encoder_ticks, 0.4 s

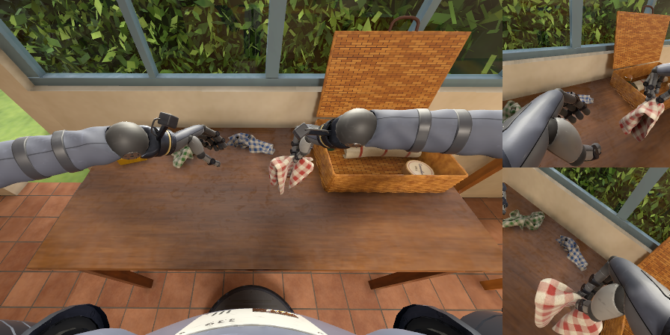R joints 101 52 -111 122 55 -50 77, 510 -130 262, -1 19 -98, 98 20 3, 1, tips 15 33 125, 20 49 125, 4 50 125, -12 48 122, -27 49 109. L joints 86 62 -98 124 59 -31 83, 487 91 293, -7 -65 -75, -99 14 -3, 50, tips 15 -15 124, 21 -79 126, 4 -80 125, -13 -80 122, -28 -82 109. Torso joints 787. Base. Head 0 52. Camera 125 0 692, 62 0 -79, 0 -100 0
3203,2643,781,3437,2669,1475,2925,1,15,33,125,20,49,125,4,50,125,-12,48,122,-27,49,109,3030,2755,936,3462,2719,1699,2992,50,15,-15,124,21,-79,126,4,-80,125,-13,-80,122,-28,-82,109,787,0,0,2048,2049,2639

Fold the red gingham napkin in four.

3152,2573,819,3466,2585,1369,3153,0,17,52,119,20,39,121,5,46,123,-12,47,122,-27,50,109,3003,2715,975,3455,2665,1677,3096,50,15,-15,124,21,-80,125,4,-80,125,-13,-80,122,-28,-82,109,787,0,0,2048,2049,2639
